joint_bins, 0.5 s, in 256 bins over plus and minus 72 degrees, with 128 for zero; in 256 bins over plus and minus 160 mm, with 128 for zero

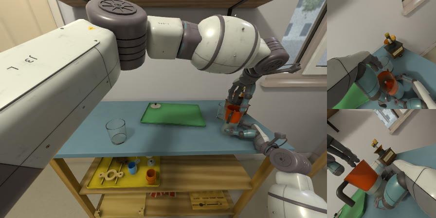R joints 51 14 7 110 46 -52 59, 837 -218 920, 49 85 -20, 87 -50 1, 66, tips 22 13 153, 34 96 155, 9 101 155. L joints 150 2 -107 76 83 -74 83, 839 -209 1061, -1 -1 -100, -99 -12 1, 89, tips 21 -3 153, 33 -113 155, 9 -113 155. Torso joints 325. Camera 254 23 1303, 85 22 -47, 25 -97 0

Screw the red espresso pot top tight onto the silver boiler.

128 128 128 128 128 128 128 108 128 128 128 128 128 128 128 128 128 110 111 144 100 116 76 176 192 128 128 128 128 128 128 128 128 128 129
